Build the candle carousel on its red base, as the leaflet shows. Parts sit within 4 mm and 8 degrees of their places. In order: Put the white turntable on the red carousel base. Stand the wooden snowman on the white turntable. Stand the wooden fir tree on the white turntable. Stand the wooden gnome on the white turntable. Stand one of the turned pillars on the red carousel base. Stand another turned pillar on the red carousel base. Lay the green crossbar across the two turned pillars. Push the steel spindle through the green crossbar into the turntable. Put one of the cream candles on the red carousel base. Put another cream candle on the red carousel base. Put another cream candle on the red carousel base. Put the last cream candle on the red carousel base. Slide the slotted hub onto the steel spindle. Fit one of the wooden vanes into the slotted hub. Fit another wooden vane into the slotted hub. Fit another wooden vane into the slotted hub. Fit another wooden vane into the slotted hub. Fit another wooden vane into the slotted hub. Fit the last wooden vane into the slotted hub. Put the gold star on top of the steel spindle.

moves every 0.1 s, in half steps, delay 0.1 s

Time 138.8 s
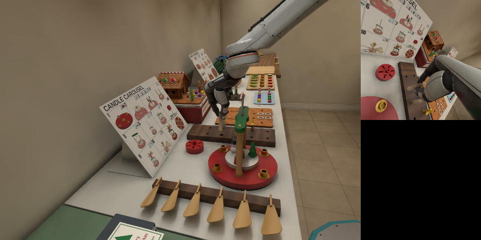C524 R526586447514597517452491587001t521550676i523581678m509563590r486560580l469559573e623467389

R478490402500486500500
R477494399500486500500
R478496402498486499500
R477500403496484498500
R479504411498486499500
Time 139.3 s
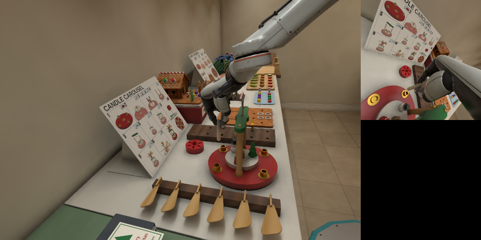C524 R520584420512597520440491580002t521550676i523581678m509564589r486560580l469559572e623466380

R481508421497490501500
R484512438497494501500
R488516452
R494518468
R497518483
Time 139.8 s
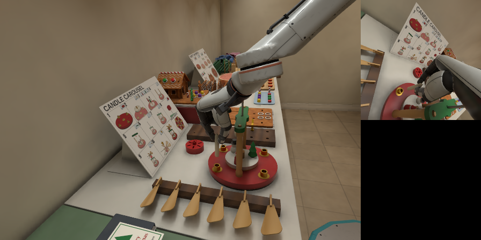C524 R516587402511597520435492575002t521550676i523581678m509564589r486560580l469559572e620469374

R500514496
R501508498
R502504501
R502502501
hold
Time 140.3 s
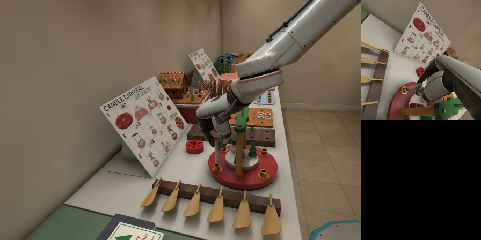C524 R515590400511598519435492576002t521550676i523581678m509564589r486560580l469559572e619470374

hold
R503500499
R501502498498498499500
R501504498
R502504501500500500500
R502504501
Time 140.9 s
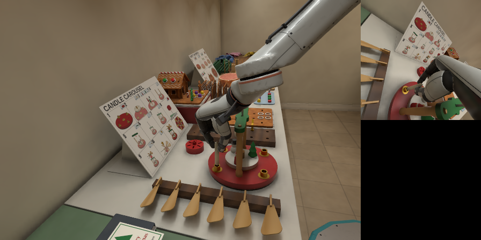C524 R515591400511598519434493575002t521550676i523581678m509564589r486560580l469559572e618470374

R502506501
R502506501
R502506501
hold
R502500501
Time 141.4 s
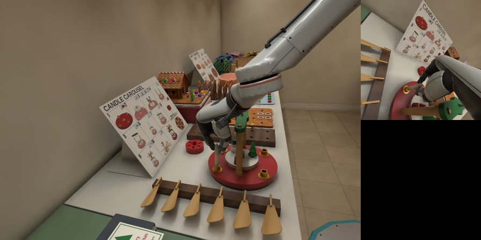C524 R515594400511598519434493575002t521550676i523581678m509564589r486560580l469559572e617471374

hold
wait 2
R502502501501500498500
R500504500
R498508499501500498500t502506498r500501499
R500510500501500498500
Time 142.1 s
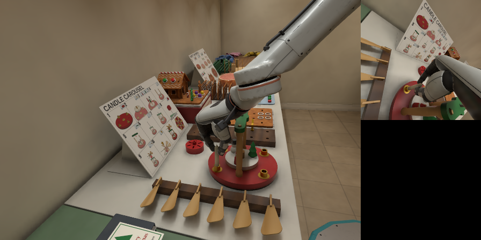C524 R515595400512597520434493575002t522550676i523581678m509564589r486560580l469559572e616472374

R502508501
R502504501t501505499i500496499
R503502499t500502500i500499500
Rt499499500i500501500
Rt499498500
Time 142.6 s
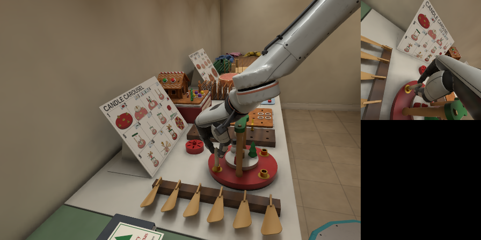C524 R515596400513597520434493575003t522550676i523582678m509564589r486561579l469559572e615472374

Rt500497500i500502500
Rt500497500i500502500
hold
Rt500499500i499503500m500497504r500498505l501498504
R502496501i499503500m500499505l500498504
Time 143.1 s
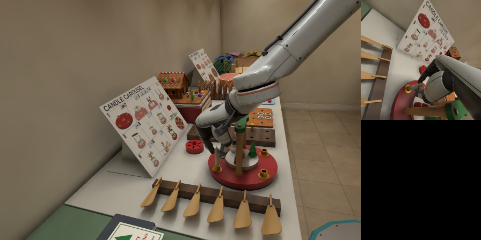C524 R515597400513597520434493575007t522546676i523584678m509564590r486560580l469559573e615473374

R502484501i499503500m500498511r500498510l501497508
R501470503t500502500i500499500m499500513r500498511l501498509
R502454510500502500500i500497500r500499508
R503446517500504500500t500505499i501493498m500500501r499500500l501500500
R503448530499506502500t500499500i500499500m500500502r500500501l500500501
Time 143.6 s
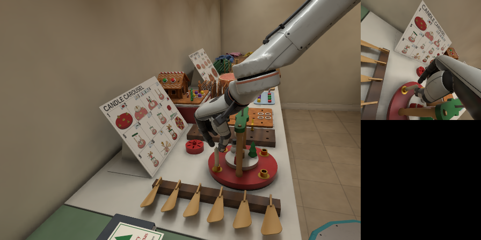C524 R515589401513597520435493576005t522547676i522585678m509562605r486557593l470555584e617471374

R503460544498508504500t500502499i500498499m500499500r500499500l501500500
R503474562496512504500t499499501i499503501m500500502r500500502l500500502
R505484576495518506500i499500500
R508498591496522509500t500504499i500497499m500500497r500501497l500501498
R514506601497524510500t500500501i500501500m500500501r500500501l500500501
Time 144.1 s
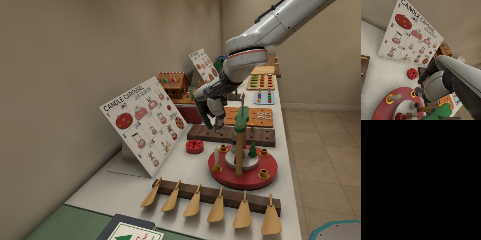C524 R515582419510598514447493584002t521549676i523582677m509562604r486557593l469556584e621468381

R529512599497526510500t500499500i500502501
R544512591496526512500
R564510583498526513500l501500500
R579510575499526511500
R583512562501524512500
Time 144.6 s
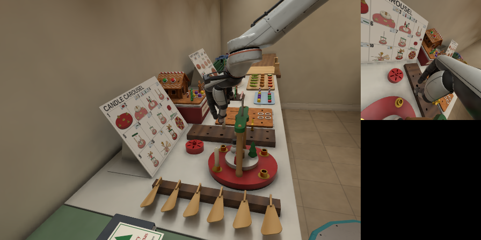C524 R525585442503600509467493594004t521548676i523584678m509562606r486557594l470555585e623467388

R583516553500522509500
R573520541502516505500
R555522529501508503500
R536524518502504501500
R521520511
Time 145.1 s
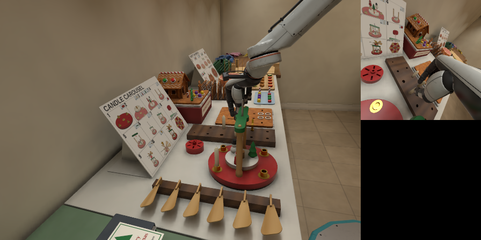C524 R544591454498600508482492598004t521548676i523584678m509562606r486557594l470555585e631463392

R509514504
R504508502
R503504499
hold
hold
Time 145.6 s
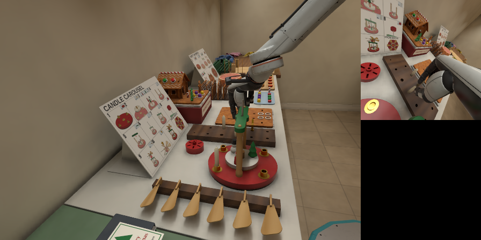C524 R545594455498600508482492598004t521548676i523584678m509562606r486557594l470555585e630464393

hold
R500510500t500496501i499504500
R499520497501502498500
R499528497t500497500
R500530500500500500500
R502526501
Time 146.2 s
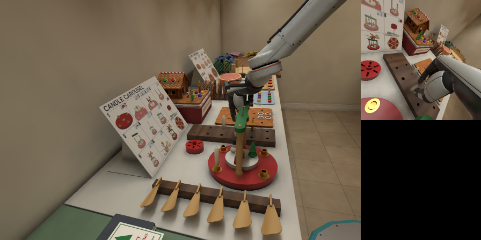C524 R544599455499600509483491598009t521544677i522588678m509562606r486557594l470555585e626466394

R503516499
R503508499
hold
hold
Rt500503500i500497500
Rt500505500i500495500
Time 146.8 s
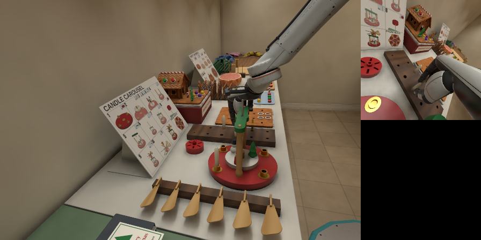C524 R544602455499600508483492598009t521545676i522587678m509562606r486557594l470555585e625467395

Rt500505500i501494500
Rt500505500i501494500
Rt500504500i501494500
Rt500501499i500498499
Rt501504499i501495498m500500498r500500498l500500498
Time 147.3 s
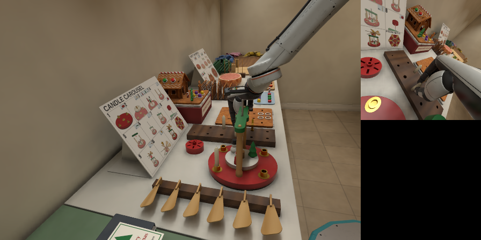C524 R544602455499600508483492598001t521549677i523581679m509562606r486557594l470555585e625467395

Rt501507498i501493497m500499495r500500496l501500496
R501498498r500500496
R501490498t500508498i501493498m500500495r500500496l501501496
R503480499i501493498m500500495r500500496l501501496
R502472501r500500496
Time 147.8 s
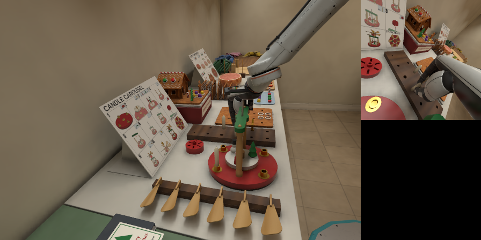C524 R544600455499600508483492598000t521550677i523581678m509562599r486557588l470556579e626466394

R503468499m500500496r500501496l500501497
R504460497m500500496r500501496l500501497
R505452494
R509450487t501507498m500500496r500501496l500501497
R513450478
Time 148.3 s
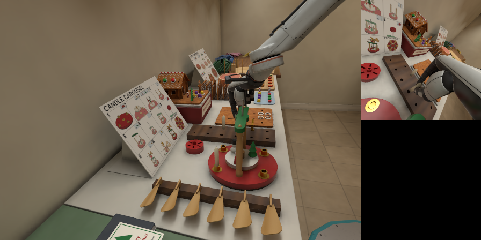C524 R545589453499600509483491598000t521550677i523581678m509562593r486558583l470558575e633462391

R521460466m500501496r499501497l500501498
R529468456
R536480446m500502498r499502499l500501499
R540488433
R542496420
